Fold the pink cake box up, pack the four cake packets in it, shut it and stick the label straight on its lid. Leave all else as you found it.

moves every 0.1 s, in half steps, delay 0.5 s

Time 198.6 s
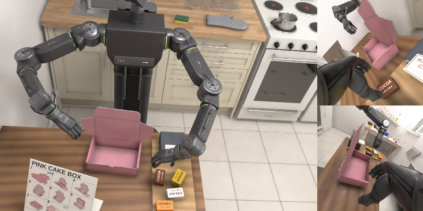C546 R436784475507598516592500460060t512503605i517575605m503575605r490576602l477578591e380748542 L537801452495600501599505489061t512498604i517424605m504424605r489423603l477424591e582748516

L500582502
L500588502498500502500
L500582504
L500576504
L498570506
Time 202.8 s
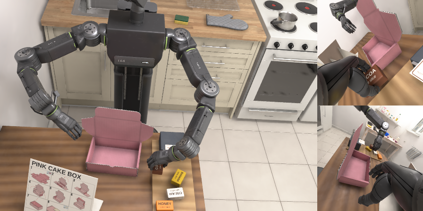C546 R437784475507598516592500460060t512503605i517575605m503575605r490576602l477578591e380748542 L529804452495600502599505489039t513487604i517435605m503435605r490435602l477435592e579750515

L379516543
L377516545t501481497l501501500e433512486
L379516545502500502500e429508488
L379516543e420506489
L387516542
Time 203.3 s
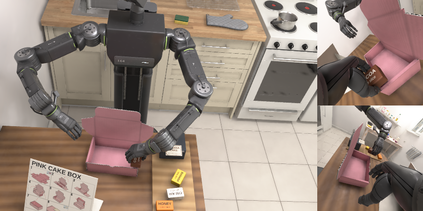C546 R437784475507598516592500460060t512503605i517575605m503575605r490576602l477578591e380748542 L505802458496600505599505489039t511487604i517435605m503435605r489435602l477435592e571750512

L418510531
hold
L486500507
hold
L502498502l499500500
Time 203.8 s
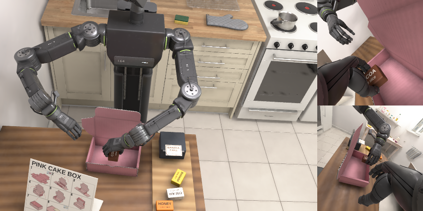C546 R436784475507598516592500460060t512503605i517575605m503575605r490576602l477578591e380748542 L480806467496600506599505489039t512487604i517435605m503435605r489435602l478435592e558752509

hold
L506510502
L512534501
L516560499
L512576501
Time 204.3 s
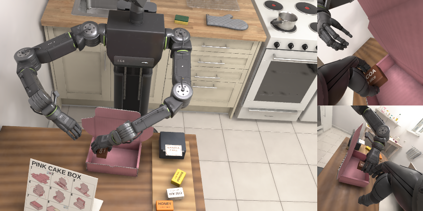C546 R437784475507598516592500460060t512503605i517575605m503575605r490576602l477578591e380748542 L470807470495600506599505489039t512487604i517435605m503435605r489435602l478435592e551753509

L506580500
L502578502
L502570502t502481496l500501500
L502554504
L504536504t501490499i500505500m500502500r500501500
